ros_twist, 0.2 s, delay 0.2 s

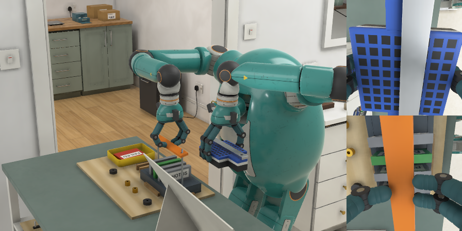R 411 43 153, -2 0 -100, -100 2 2, 22, tips 0 -22 130, 12 17 131, -12 17 131. L 370 269 202, 6 -1 -100, -100 2 -6, 95, tips 0 58 146, 12 -54 147, -12 -54 147. Base. Camera 1219 1401 797, -49 -81 -32, -86 52 0

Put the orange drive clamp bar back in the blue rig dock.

right_twist: {linear: {x: 0.003, y: 0.001, z: -0.083}, angular: {x: 0.00, y: 0.00, z: 0.00}}
right_gripper: {position: 0.007}
right_thumb: {thumb_x: 0.000, thumb_y: 0.000, thumb_z: 0.000}
right_index: {index_x: 0.000, index_y: 0.000, index_z: 0.000}
right_middle: {middle_x: 0.000, middle_y: 0.000, middle_z: 0.000}
left_twist: {linear: {x: 0.000, y: 0.000, z: 0.000}, angular: {x: 0.00, y: 0.00, z: 0.00}}
left_gripper: {position: 0.081}
left_thumb: {thumb_x: 0.000, thumb_y: 0.000, thumb_z: 0.000}
left_index: {index_x: 0.000, index_y: 0.000, index_z: 0.000}
left_middle: {middle_x: 0.000, middle_y: 0.000, middle_z: 0.000}
cmd_vel: {linear: {x: 0.000, y: 0.000}, angular: {z: 0.00}}
